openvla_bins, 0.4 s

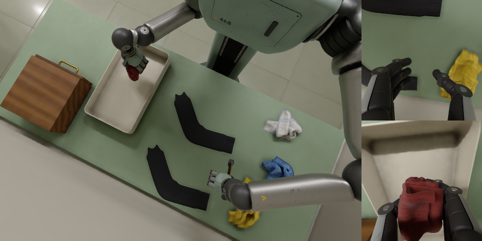R -206 -261 955, 1 14 99, 89 45 -8, 19, tips 0 -21 145, 23 14 147, 0 16 147, -23 13 147. L 175 259 869, 0 14 99, 96 28 -4, 45, tips 0 33 145, 23 -30 147, 0 -30 147, -23 -30 147. Base. Camera 1783, 0 -14 -99

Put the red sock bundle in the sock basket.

126 123 162 127 127 127 31 128 128 128 128 128 128 128 128 128 128 128 128 128 128 128 128 128 128 91 128 128 128 128 128 128 128 128 128 128 128 128 128 128 128
